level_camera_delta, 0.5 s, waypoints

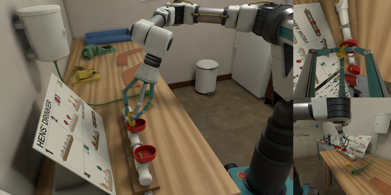R -83 466 626, -39 88 -26, 83 23 -50, 23, tips 0 -19 198, 15 7 198, -16 9 198. Base. Camera 587, -3 53 85, 100 6 0

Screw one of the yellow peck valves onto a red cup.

R500512500500500500485t499509497i498498499m509490496 B500500500
